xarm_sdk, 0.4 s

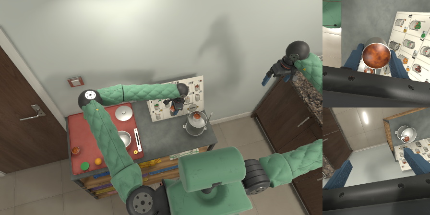R 473 -511 694, 0 0 -100, 0 100 0, 110. L 633 -64 306, 0 12 -99, 100 0 0, 52. Base. Camera -71 227 1611, 49 -14 -86, -23 -97 3
right.set_servo_cartesian([473.0, -510.7, 694.2, 180.0, 0.1, -180.0])
right.set_gripper_position(850)
left.set_servo_cartesian([633.0, -63.7, 306.1, 180.0, -6.7, 90.2])
left.set_gripper_position(398)
base.move(0.0, 0.0, 0.0)

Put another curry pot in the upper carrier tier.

right.set_servo_cartesian([473.2, -510.5, 694.1, 179.9, 0.1, -180.0])
left.set_servo_cartesian([612.5, -165.8, 314.3, 180.1, -6.6, 98.2])
left.set_gripper_position(382)
base.move(0.0, 0.1, 0.0)
